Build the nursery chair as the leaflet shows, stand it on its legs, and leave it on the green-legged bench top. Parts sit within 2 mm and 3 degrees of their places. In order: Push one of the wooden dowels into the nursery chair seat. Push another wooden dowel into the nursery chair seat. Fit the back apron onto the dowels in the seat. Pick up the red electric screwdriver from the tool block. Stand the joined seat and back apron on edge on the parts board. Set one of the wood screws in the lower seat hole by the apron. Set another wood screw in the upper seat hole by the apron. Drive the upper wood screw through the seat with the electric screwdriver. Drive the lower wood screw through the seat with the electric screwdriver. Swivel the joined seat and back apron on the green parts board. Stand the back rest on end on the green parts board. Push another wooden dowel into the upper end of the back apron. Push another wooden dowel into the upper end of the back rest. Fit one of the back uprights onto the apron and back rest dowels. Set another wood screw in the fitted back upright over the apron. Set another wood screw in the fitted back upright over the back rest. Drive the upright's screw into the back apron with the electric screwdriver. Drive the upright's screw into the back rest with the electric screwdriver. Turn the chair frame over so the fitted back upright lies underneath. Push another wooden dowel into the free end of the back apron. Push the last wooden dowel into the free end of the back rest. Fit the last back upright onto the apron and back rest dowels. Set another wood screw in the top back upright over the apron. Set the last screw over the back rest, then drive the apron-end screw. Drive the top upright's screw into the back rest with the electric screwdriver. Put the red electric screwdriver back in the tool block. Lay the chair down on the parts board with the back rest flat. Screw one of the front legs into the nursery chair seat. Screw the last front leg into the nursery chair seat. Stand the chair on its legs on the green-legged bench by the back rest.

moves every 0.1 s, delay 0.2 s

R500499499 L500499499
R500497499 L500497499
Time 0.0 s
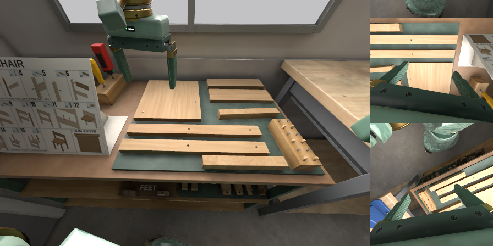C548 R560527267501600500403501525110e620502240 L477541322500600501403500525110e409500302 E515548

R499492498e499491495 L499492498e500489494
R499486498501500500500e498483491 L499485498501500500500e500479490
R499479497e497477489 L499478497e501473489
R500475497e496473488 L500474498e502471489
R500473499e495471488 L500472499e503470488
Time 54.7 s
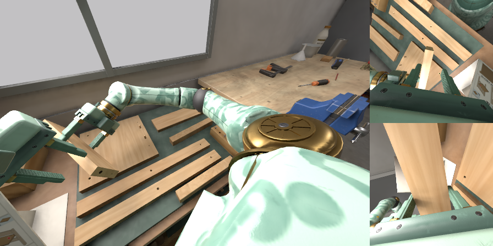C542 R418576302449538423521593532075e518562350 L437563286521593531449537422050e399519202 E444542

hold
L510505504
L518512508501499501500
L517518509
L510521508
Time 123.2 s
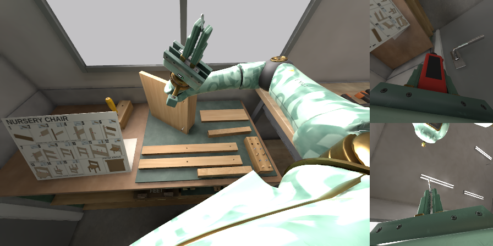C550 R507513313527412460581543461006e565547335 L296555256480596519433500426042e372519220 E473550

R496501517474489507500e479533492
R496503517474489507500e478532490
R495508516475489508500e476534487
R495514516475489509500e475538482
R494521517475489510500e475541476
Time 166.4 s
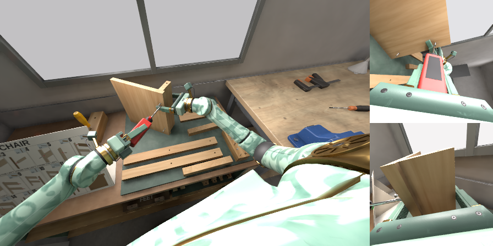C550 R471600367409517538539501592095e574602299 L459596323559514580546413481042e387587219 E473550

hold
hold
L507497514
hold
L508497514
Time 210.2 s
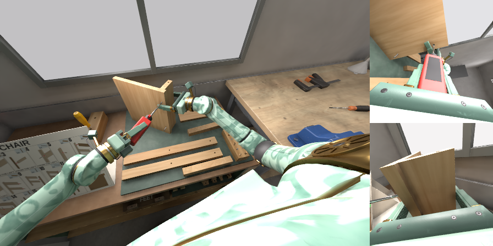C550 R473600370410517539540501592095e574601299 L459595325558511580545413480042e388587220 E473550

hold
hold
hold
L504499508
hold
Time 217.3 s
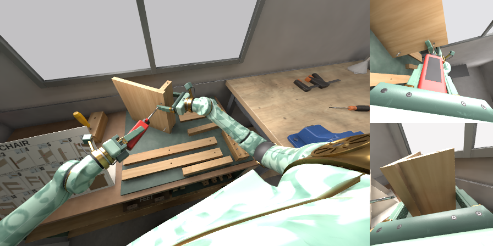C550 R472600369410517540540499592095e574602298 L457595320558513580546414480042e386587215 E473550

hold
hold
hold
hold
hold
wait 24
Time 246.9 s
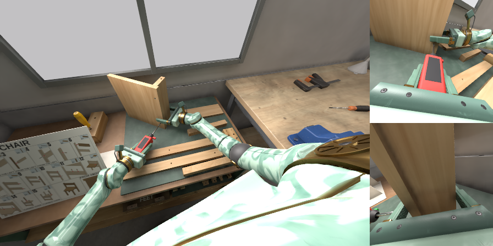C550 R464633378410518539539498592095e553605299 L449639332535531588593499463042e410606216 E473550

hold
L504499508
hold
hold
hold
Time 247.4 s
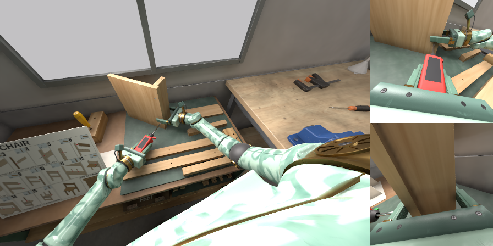C550 R464633378410518539539498592095e553605299 L449639332535531588593499463042e410606217 E473550

hold
L504499508
hold
hold
hold
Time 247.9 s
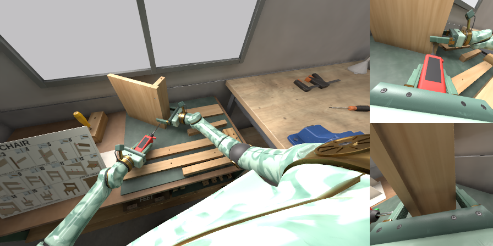C550 R464633378410518539539498592095e553605299 L449640332535531588593499463042e410606217 E473550

L504499508
hold
hold
L504499508
hold
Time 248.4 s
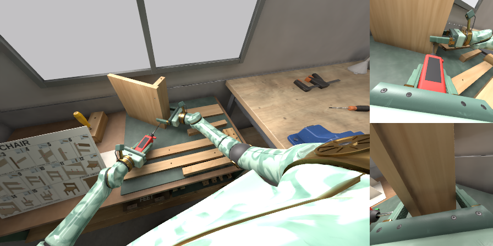C550 R464633378410518539539498592095e553605299 L450640333535531588593499463042e410606217 E473550

L504499508
hold
L504499508
hold
L504499508
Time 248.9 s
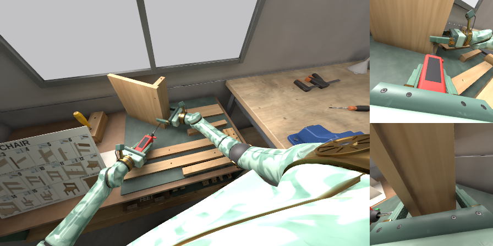C550 R464633378410518539539498592095e553605299 L450640333535531588593499463042e410606217 E473550

hold
L504499508
hold
L504499508
hold
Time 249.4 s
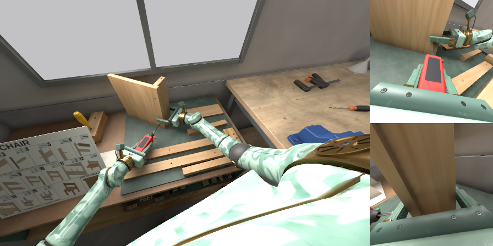C550 R464633378410518539539498592095e553605299 L450640333535531588593499463042e410606218 E473550

hold
hold
hold
L504499508
hold
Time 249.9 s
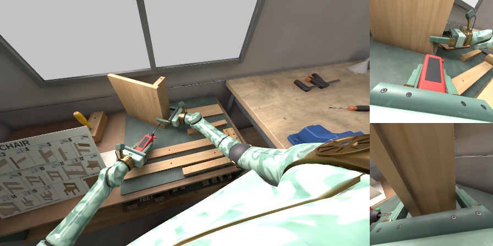C550 R464633378410518539539498592095e553605299 L450640333535531588593499463042e410606218 E473550

hold
L504499508
hold
L504499508
hold
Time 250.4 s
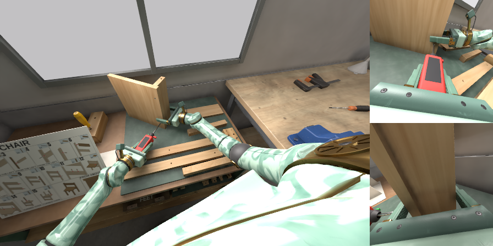C550 R464633378410518539539498592095e553605299 L450640333535531588593499463042e410606218 E473550

L504499508
hold
L504499509
hold
hold
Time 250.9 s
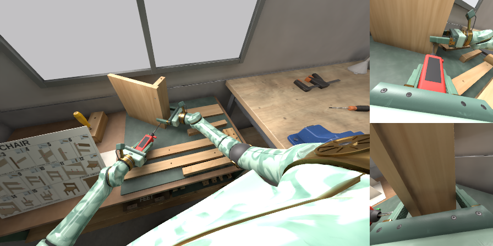C550 R464633378410518539539498592095e553605299 L450640334536532588593499463042e411606218 E473550

hold
hold
L505498509
hold
hold
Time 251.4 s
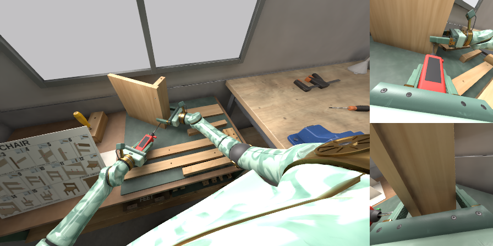C550 R464633378410518539540498592095e553605299 L450640334536532588593499463042e410606218 E473550

hold
L504499509
hold
hold
hold
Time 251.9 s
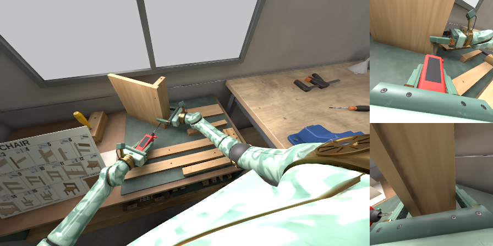C550 R464633378410518539539498592095e553605299 L450640334535532588593498463042e411606218 E473550

L505499509
hold
hold
L504498509
hold
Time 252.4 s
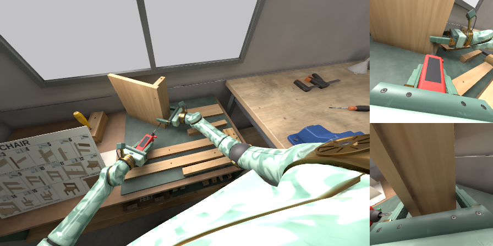C550 R464633378410518539539498592095e553605299 L450640334535532588593498463042e411606219 E473550

hold
L505499509
hold
hold
L504498510
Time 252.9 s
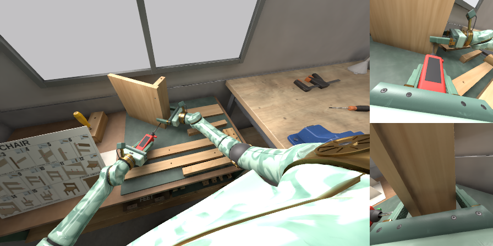C550 R464633378410518539539498592095e553605299 L450640334535532588593498463042e411606219 E473550

hold
hold
L505499509
hold
L505498510
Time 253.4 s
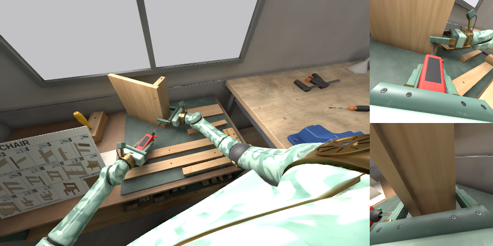C550 R464633378410518539540498592095e553605299 L450640335536532588593498463042e411606219 E473550

hold
hold
hold
hold
L505499510
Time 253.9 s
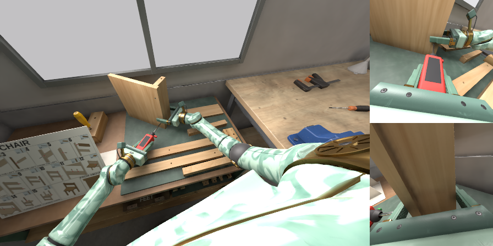C550 R464633378410518539540498592095e553605299 L450640335536532588593498463042e411606219 E473550

hold
L505498510
hold
L505498510
hold
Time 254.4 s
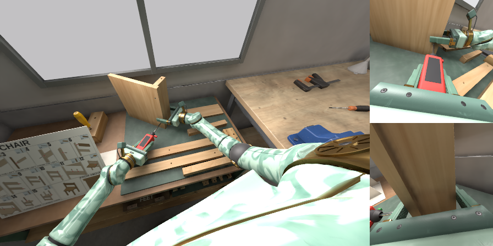C550 R464633378410518539540498592095e553605299 L451640335536532588593498463042e411606220 E473550

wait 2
L504498508
L504498507
hold
L504498507
hold
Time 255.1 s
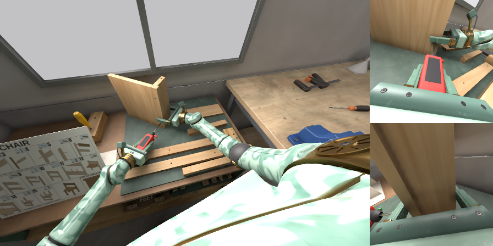C550 R464633378410518539540498592095e553605299 L451640335535532588593498463042e411606219 E473550

hold
hold
hold
L504498508
hold
hold
hold
hold
L505498509
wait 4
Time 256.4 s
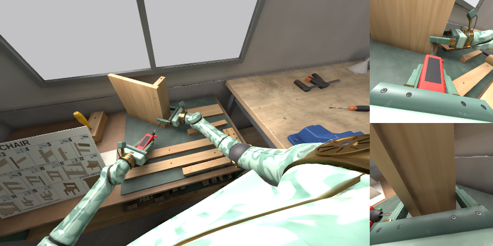C550 R464633378410518539540498592095e553605299 L451640335535532588593498463042e412606220 E473550

hold
L505498510
hold
hold
hold
hold
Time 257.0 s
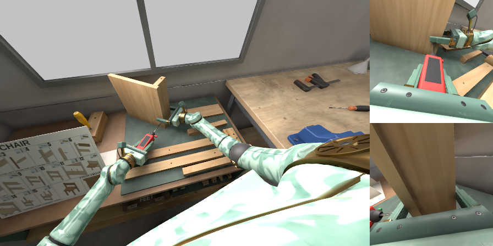C550 R464633378410518539540498592095e553605299 L451640335536532588593498463042e412606220 E473550

hold
L505498510
hold
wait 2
L505498510
L505498511
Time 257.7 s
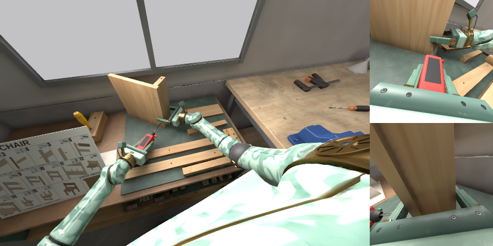C550 R464633378410518539540498592095e553605299 L451640335536532588593498463042e412606220 E473550

hold
hold
hold
L506498511
hold
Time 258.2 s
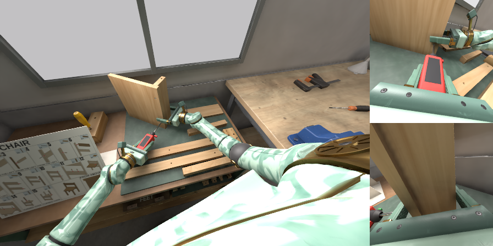C550 R464633379410518539540498592095e553605299 L451640335536532588593498463042e411606220 E473550

hold
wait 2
L505497511
hold
hold
L506498511
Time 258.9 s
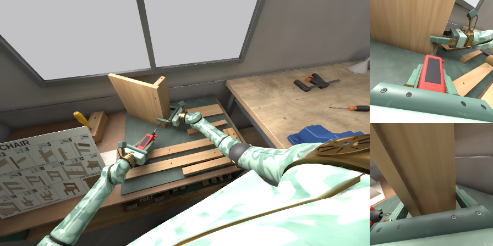C550 R464633379410518540540498592095e553605299 L451640336536532588593498463042e412606220 E473550

hold
L505498510
L503497505
L500497497
L497498490
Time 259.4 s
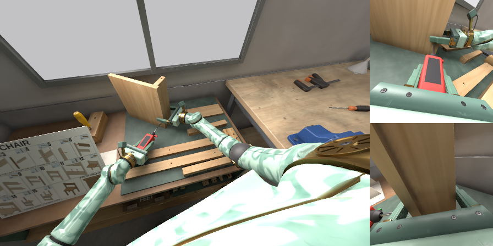C550 R464633379410518540540497592095e553605299 L451640335535532588593498463042e412606220 E473550

L495499486
L494499483
L494498483
L496498488
L498499494
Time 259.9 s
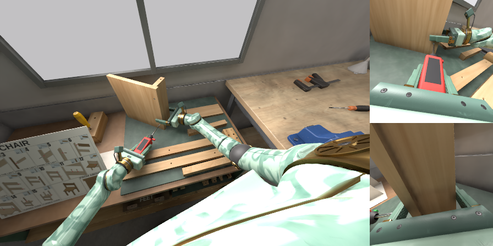C550 R463633376409518539539500592095e553605298 L449640329535532588593500463042e410606214 E473550

hold
hold
hold
hold
hold
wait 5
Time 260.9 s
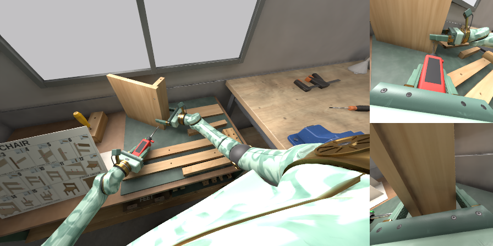C550 R463633376409517538539500592095e553605298 L448640327535532588593500463042e409606211 E473550

hold
hold
hold
hold
hold
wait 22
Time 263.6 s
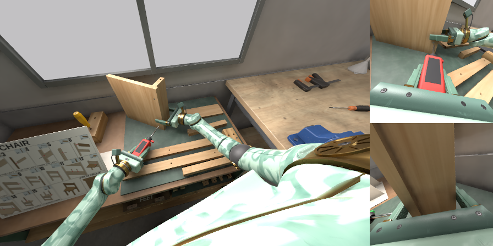C550 R462633376409517538539500592095e552605298 L448640327535532588593500463042e409606212 E473550

hold
hold
hold
hold
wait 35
L500489489
